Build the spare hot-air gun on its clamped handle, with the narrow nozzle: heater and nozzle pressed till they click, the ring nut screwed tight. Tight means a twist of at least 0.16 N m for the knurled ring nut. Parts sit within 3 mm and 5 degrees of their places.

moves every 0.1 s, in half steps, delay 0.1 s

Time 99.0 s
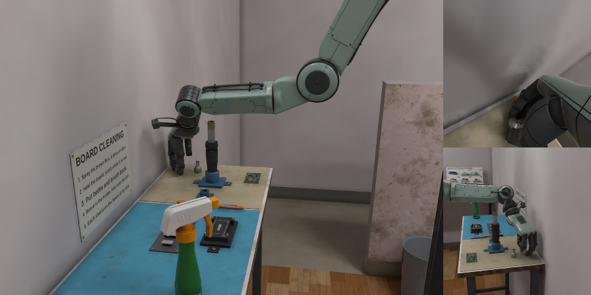C517 R463610550501600500471500596017t520536649i531573650m508572650r487549576e558537501

R502466500500496500500r500500497
R506440498500486500500r500500497
R510422496500476500500r500500497
R518414492500468500500
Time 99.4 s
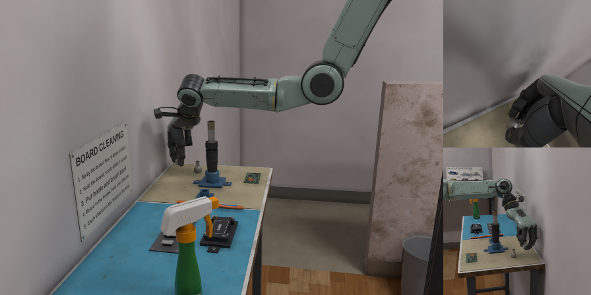C517 R464596549500600500459500591017t520536649i531573650m508572650r487549572e563539501

R526414490500464500500t500508498r500501497
R532414487500460500500
R536416483500456498500
R542420479500452498500r500502499
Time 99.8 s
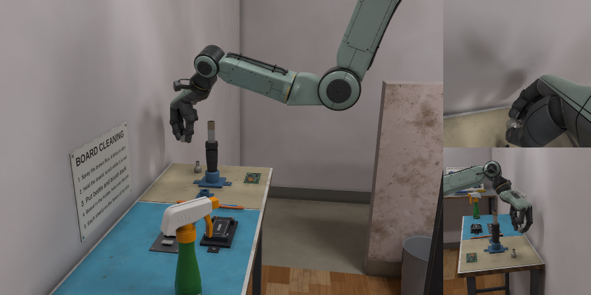C517 R472577546500600501432499574017t519536649i531572650m508572650r487550570e573542499

R548424477498452500500
R554426473498454500500
R559426467500454498500
R561440461500458498500
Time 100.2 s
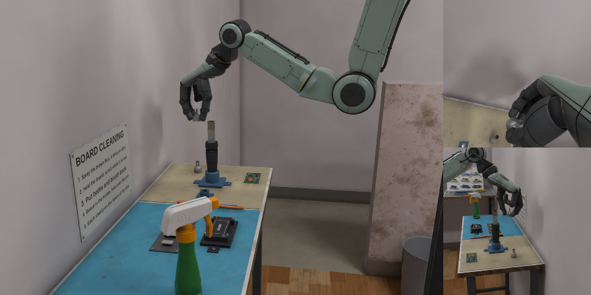C517 R484560539499600502411498546017t519536649i531572650m508572650r487551569e582544498

R559462455498466498500
R541488459498478498500
R517512472498488498500
R504522486498494498500
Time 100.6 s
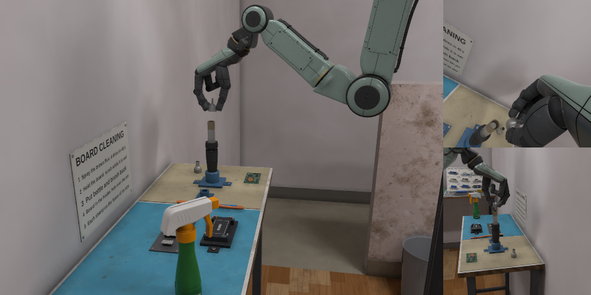C517 R491558532499600501405499532017t519536649i531572650m508572650r487551569e589545495

R500520496
hold
hold
R500500500
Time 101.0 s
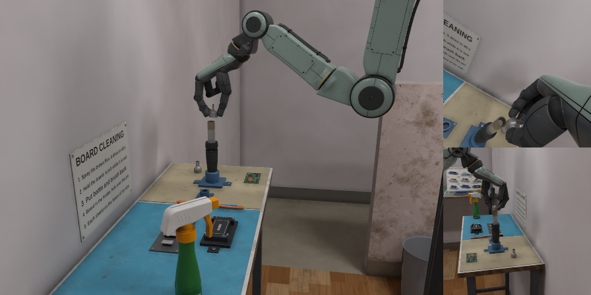C517 R491561531500600501405500531017t519536649i531572650m508572650r487551569e590545495

hold
hold
R498502492502500500500
R496504482504498500500
R494508476506500500500i500496499m499495497
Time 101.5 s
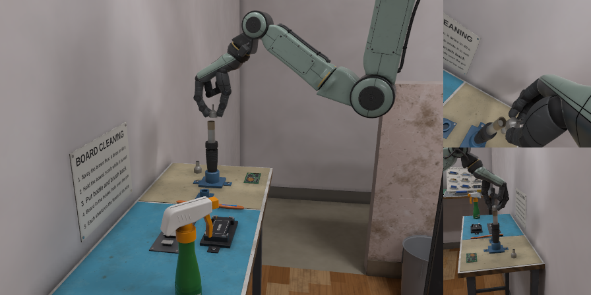C517 R491562530500600502405499531017t519536649i531572650m508572650r487551569e591545494

R494510478506500500500
R496512486
R498512496
R500508500
